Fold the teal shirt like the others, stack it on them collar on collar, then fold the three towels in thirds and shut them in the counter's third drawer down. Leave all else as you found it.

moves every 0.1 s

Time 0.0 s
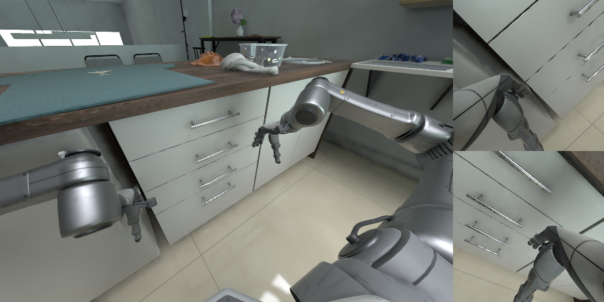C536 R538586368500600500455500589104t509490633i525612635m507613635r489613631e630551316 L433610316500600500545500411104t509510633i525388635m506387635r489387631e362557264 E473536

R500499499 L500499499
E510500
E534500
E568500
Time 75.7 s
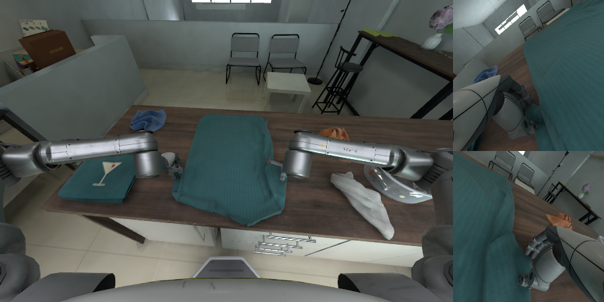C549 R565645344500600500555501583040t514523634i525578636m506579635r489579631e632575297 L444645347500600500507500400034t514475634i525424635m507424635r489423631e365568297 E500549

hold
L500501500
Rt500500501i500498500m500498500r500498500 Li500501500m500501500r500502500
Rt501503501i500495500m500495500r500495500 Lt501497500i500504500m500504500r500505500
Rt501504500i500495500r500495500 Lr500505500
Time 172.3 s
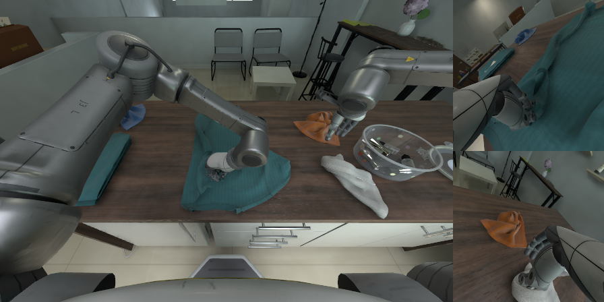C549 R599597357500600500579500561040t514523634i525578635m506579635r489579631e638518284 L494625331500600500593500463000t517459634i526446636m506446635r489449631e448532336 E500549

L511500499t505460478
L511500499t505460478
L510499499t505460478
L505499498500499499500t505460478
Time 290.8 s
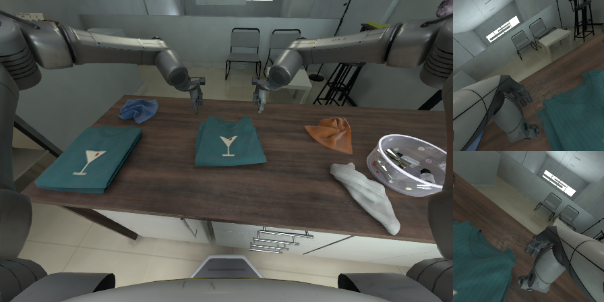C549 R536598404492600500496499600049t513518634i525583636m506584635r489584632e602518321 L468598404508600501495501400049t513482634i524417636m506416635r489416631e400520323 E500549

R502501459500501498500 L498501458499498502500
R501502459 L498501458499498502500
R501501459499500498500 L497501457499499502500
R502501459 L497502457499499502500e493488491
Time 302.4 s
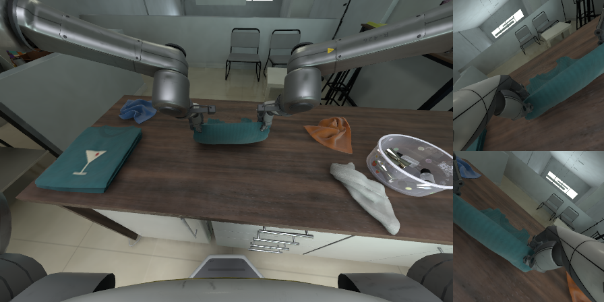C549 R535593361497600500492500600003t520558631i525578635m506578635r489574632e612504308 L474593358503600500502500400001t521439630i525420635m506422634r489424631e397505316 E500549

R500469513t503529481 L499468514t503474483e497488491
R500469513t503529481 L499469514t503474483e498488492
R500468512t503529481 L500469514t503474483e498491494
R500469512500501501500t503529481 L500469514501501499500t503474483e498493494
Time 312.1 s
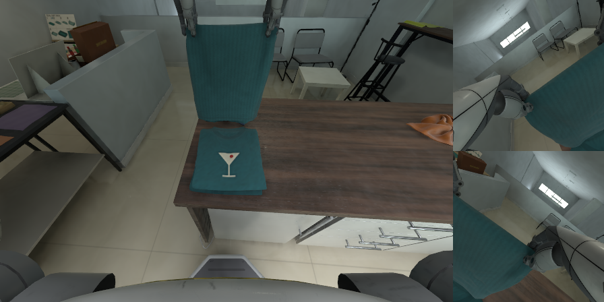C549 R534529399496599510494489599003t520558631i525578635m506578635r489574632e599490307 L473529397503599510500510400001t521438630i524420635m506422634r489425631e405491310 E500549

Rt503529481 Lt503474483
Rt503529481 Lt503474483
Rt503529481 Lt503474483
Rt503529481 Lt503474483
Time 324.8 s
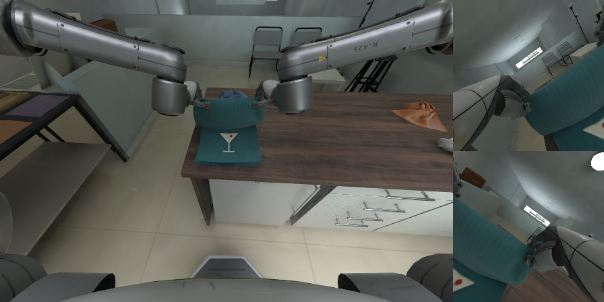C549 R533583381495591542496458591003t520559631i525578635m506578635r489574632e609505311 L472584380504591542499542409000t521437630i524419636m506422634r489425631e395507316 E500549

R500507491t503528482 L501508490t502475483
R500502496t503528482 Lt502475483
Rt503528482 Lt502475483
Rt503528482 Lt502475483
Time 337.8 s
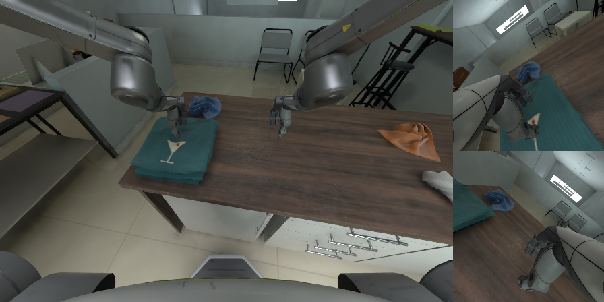C549 R544587354497600500497500600050t513518634i525584635m507584635r489584632e588470292 L460587355503600500497500400050t513482634i524416635m507416635r489416631e393485298 E500549

B514454510
B511463509
B508472506
B505481504
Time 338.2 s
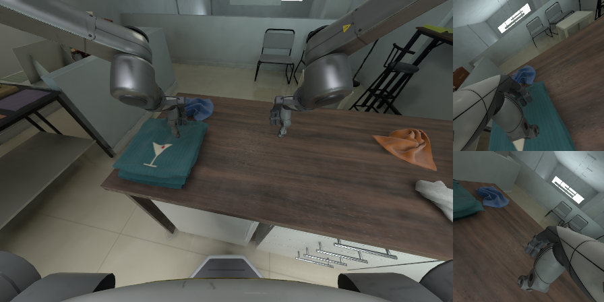C549 R544587354497600500497500600050t513518634i525584635m507584635r489584632e588470292 L459587354503600499497500400050t513482634i524416635m507416635r489416631e392485298 E500549

hold
hold
hold
hold
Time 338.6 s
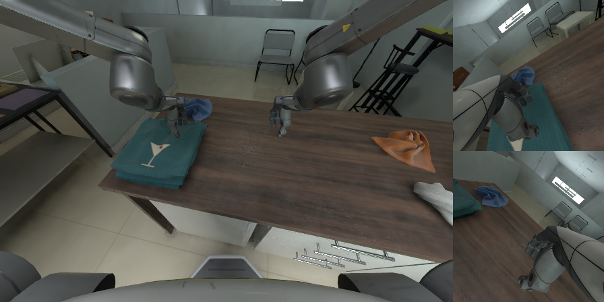C549 R545587354497600500497500600050t513518634i525584635m507584635r489584632e589470292 L460587355503600500497500400050t513482634i524416635m507416635r489416631e394485298 E500549

hold
hold
hold
hold
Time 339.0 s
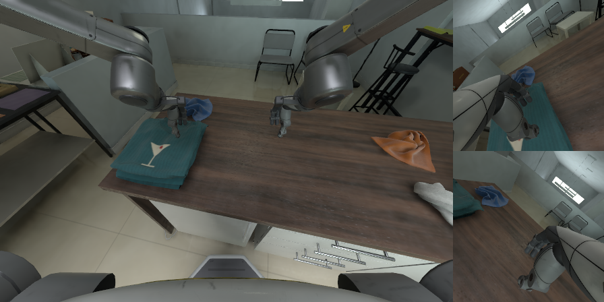C549 R545587354497600500497500600050t513518634i525584635m507584635r489584632e589470292 L460587355503600500497500400050t513482634i524416635m507416635r489416631e393485298 E500549

hold
Rt500503500i500498500m500497500r500497500 L505500513500494500500t500497500i500502500m500503500r500503500
Ri500499500m500499500r500496500 L511502528500488501500i500501500m500501500r500504500
Rt501515498i499492499m500496499 L515503536500486501500t501486498i500507499m500504499
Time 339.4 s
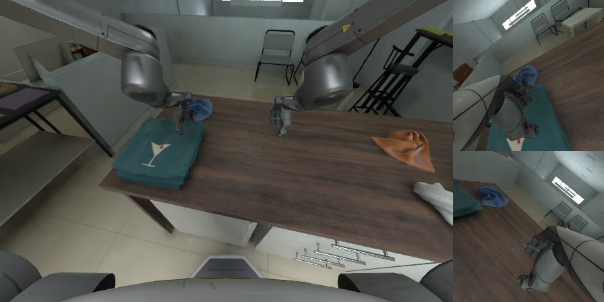C549 R545587354498600500497500600047t514520634i525583635m507582635r489582632e589470293 L462587361503600500505499400046t514480634i524417635m507418635r489418631e399486303 E500549

Rt500502500i500498500m500498500 L515503536500486501500t500498500i500502500m500502500
Rt500506499i500496500m500497500 L514501534501486501500t500495499i500503500m500502500e535506524
Rt499494501i501501501m500499501 L512501533501485501500t499505501i500499501e536507522
L513501534501485501500
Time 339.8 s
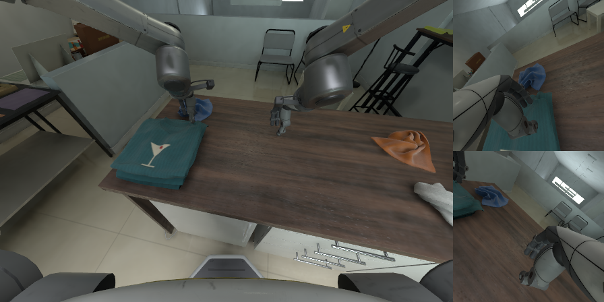C549 R545587354497600500497500600037t515526633i525578635m507580635r489580632e589470292 L468589376501600499526499404038t515474633i524421635m507420635r489419631e413488312 E500549

R501500499 L512503534501486501500
R505503500500501500500e509508506 L506507535501487501500
R509507501500502499500e518514508 L498511535501488500500
R511509501500503499500e522518509 L495512534501488500500
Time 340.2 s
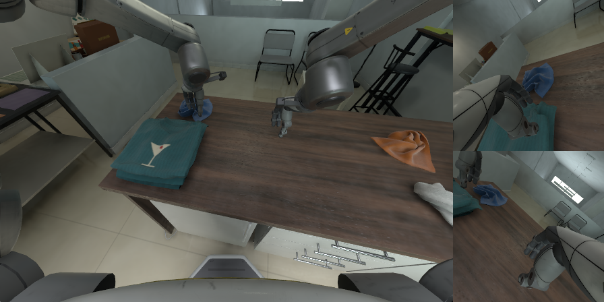C549 R546588355498600500498500600042t514522634i525579636m507580636r489580632e593473293 L471591389500600499543499410042t514478634i524420636m507420635r489419631e424495321 E500549

R511508500500503499500e522519508 L494512534501488500500
R512508500500503499500e522519507 L495512534501489500500
R512508500500503499500e520519506 L494512534501489500500
R512508501501503499500e519519506 L494512534501488500500
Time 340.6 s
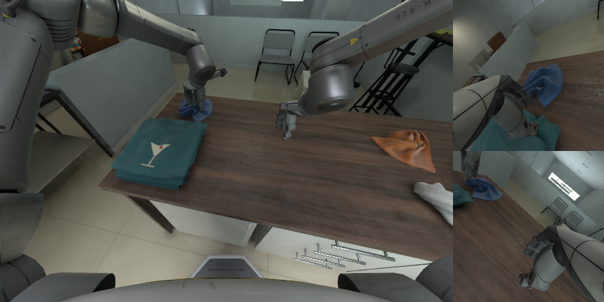C549 R552592355499600499503501600042t514522634i525579636m507580636r489580632e602480295 L468597406500600499559499420042t514478634i524420636m507420635r489419631e430506328 E500549

R510507501501503499500e518518506 L495511532501489500500
R506505500e511512505 L497507519501493500500
L498502506
hold
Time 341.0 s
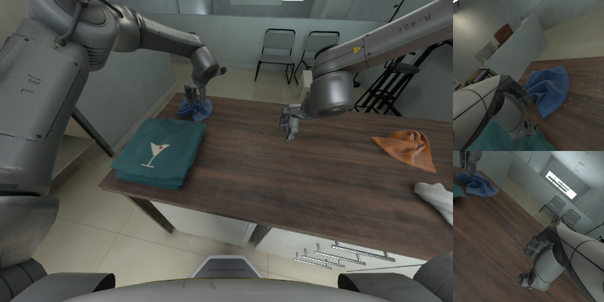C549 R555595355500600500505500600042t514522634i525579636m507580636r489580632e607485295 L467601415500600499568499427042t514478634i524420636m507420635r489419631e436514331 E500549

hold
L499499498
hold
hold
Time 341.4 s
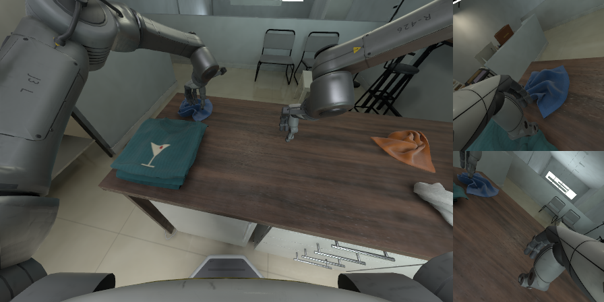C549 R555595356500600500505500600042t514522634i525579636m507580636r489580632e607485296 L467601415500600500568500426042t514478634i524420636m507420635r489419631e436514332 E500549

R499499500 L499500500
L499499499
hold
hold
hold
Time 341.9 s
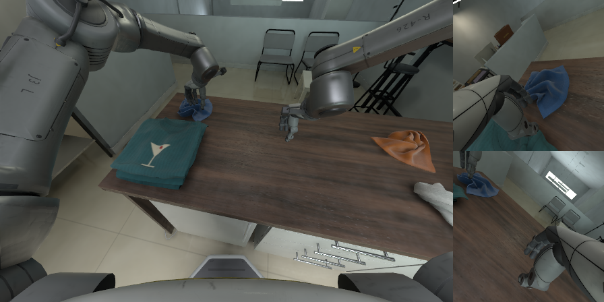C549 R555595356500600500505500600042t514522634i525579636m507580636r489580632e607485296 L467601415500600500568500426042t514478634i524420636m507420635r489419631e436514332 E500549

L497509503t500497500i500503500m500503500r500503500
L494519506500499500500t500496499m500501500
L493525508t501488498i500507499m500502500
L492524509501499500500t500499500i500501500
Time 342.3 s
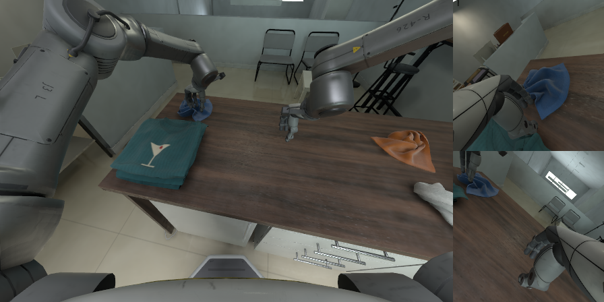C549 R555595356500600500505500600042t514522634i525579636m507580636r489580632e607485296 L465608418500600499568500427034t515473633i524424635m506422635r489422631e437520333 E500549

L493523508501499500500t500496500i500503500m500502500
L493522507t499505501i500498500m500501500
L493523507500499500500
L493523507
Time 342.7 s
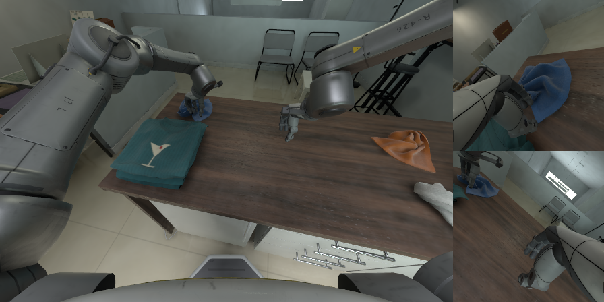C549 R555595356500600500505500600042t514522634i525579636m507580636r489580632e607485296 L463618421500600499569500428033t515473634i524424635m506423635r489422631e438529336 E500549

L496521504
L498518501
L499516499501500500500
L499515498
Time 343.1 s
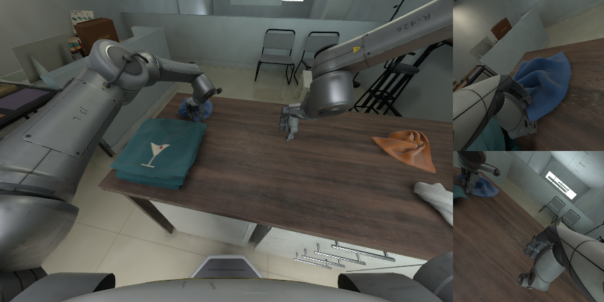C549 R555595356500600500505500600042t514522634i525579636m507580636r489580632e607485296 L462626423500600500570500428035t514475634i524424635m506423635r489422631e439536337 E500549

L499509498
hold
L500502498m500499501
hold
Lt500498500m500500501r500502500
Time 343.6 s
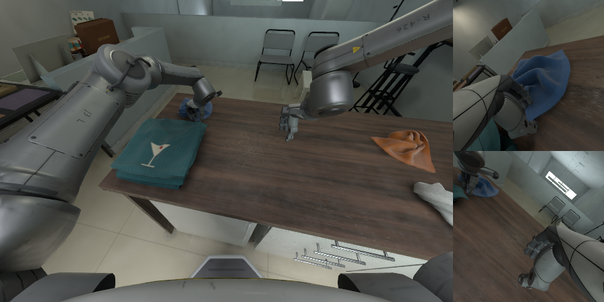C549 R555595356500600500505500600042t514522634i525579636m507580636r489580632e607485296 L462628423500600501570501428035t514475634i524424635m506424635r489422631e440538337 E500549

Lt501495500i500503500m500504500r500505500
Lr500505500
Lt501496500i500504500m500505500r500505500
Lt501496500m500504500r500505500
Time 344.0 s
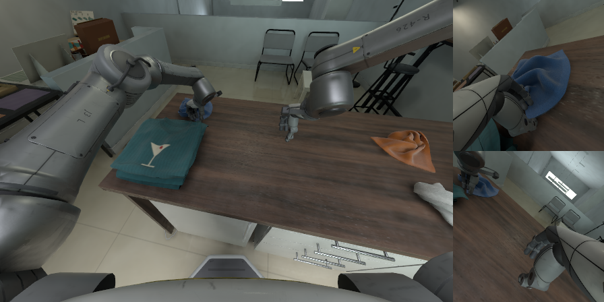C549 R555595356500600500505500600042t514522634i525579636m507580636r489580632e607485296 L462628423500600501570501428027t515470634i524426635m506427635r489428631e440538337 E500549

Li500504500m500504500r500505500
Lt501497500i500504500m500504500r500505500
Lt501496500m500504500r500505500
Li500504500m500504500r500505500
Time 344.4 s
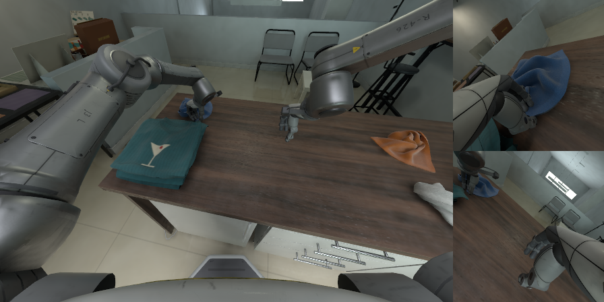C549 R555595356500600500505500600042t514522634i525579636m507580636r489580632e607485296 L462628423500600501570501428018t516466634i524430635m506432635r489435631e440538337 E500549

Lt501496500i500504500m500504500r500505500
Lt501496500i500504500m500504500r500505500
Lt501496500i500504500m500504500r500505500
Lt501496500i500504500m500504500r500505500
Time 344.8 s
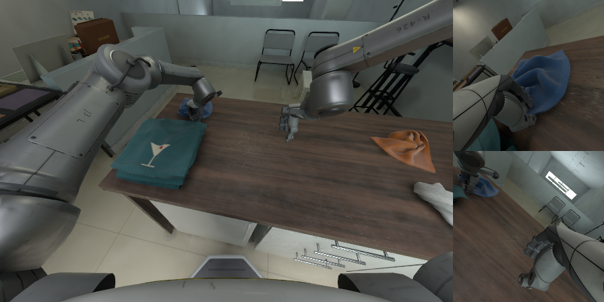C549 R555595356500600500505500600042t514522634i525579636m507580636r489580632e607485296 L462628423500600501570501428010t517462634i524434635m507436635r489441632e440538337 E500549

Lt501496500i500504500m500504500r500506500
L500502498t501496500i500505500m500504500r500506500
Lt501495500i500505500m500505500r500505500
Lt501494500i500505500m500505500
